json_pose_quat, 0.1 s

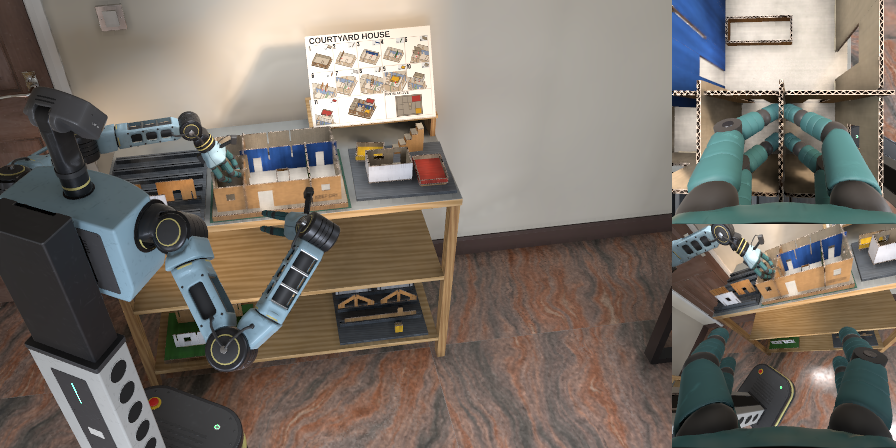R 283 -396 270, 57 62 -54, 55 -78 -32, 112, tips 19 -66 131, 19 66 131, -19 66 131, -19 -66 131. L 608 -17 91, 25 -36 -90, -87 -50 -4, 0, tips 19 4 130, 19 -9 130, -19 -8 130, -19 5 130. Base. Camera -777 -1012 1307, 69 32 -65, 39 -92 -4
{"right": {"position": [0.283, -0.396, 0.270], "rotation": [0.274, -0.856, -0.192, -0.395], "gripper": 0.112, "thumb": [0.019, -0.066, 0.131], "index": [0.019, 0.066, 0.131], "middle": [-0.019, 0.066, 0.131], "ring": [-0.019, -0.066, 0.131]}, "left": {"position": [0.608, -0.017, 0.091], "rotation": [0.096, 0.840, -0.493, 0.206], "gripper": 0.000, "thumb": [0.019, 0.004, 0.130], "index": [0.019, -0.009, 0.130], "middle": [-0.019, -0.008, 0.130], "ring": [-0.019, 0.005, 0.130]}, "base": [0.000, 0.000, 0.000]}

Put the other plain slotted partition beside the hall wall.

{"left": {"position": [0.608, -0.016, 0.092], "rotation": [0.096, 0.839, -0.494, 0.206], "thumb": [0.019, 0.005, 0.130], "index": [0.019, -0.010, 0.130], "middle": [-0.019, -0.009, 0.130], "ring": [-0.019, 0.006, 0.130]}}
